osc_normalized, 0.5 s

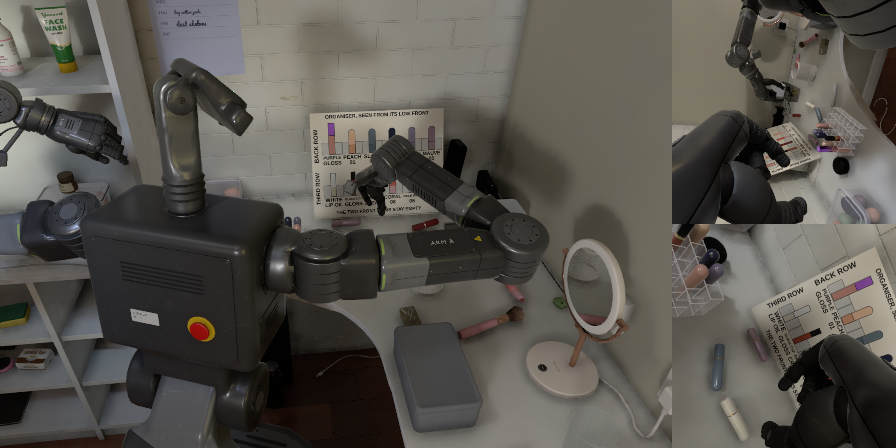R 460 -235 180, 21 -18 -96, 69 72 2, 20, tips 15 22 125, 16 71 126, 6 44 74, -10 40 66, -21 40 59. L 239 282 351, 59 -10 -80, 4 99 -10, 20, tips 15 -22 125, 16 -71 126, 6 -43 74, -10 -40 66, -21 -39 59. Base. Camera -565 -414 862, 79 21 -58, 26 -97 -1

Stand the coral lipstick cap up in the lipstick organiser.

[-0.005, -0.375, -0.036, 0.009, 0.023, -0.584, 0.57, 0.000, 0.000, 0.000, 0.000, 0.000, 0.000, 0.000, 0.000, 0.000, 0.000, 0.000, 0.000, 0.000, 0.000, 0.000, -0.003, -0.002, 0.001, 0.000, 0.000, 0.000, 0.58, 0.000, 0.000, 0.000, 0.000, 0.000, 0.000, 0.000, 0.000, 0.000, 0.000, 0.000, 0.000, 0.000, 0.000, 0.000, 0.000, 0.000, 0.000]
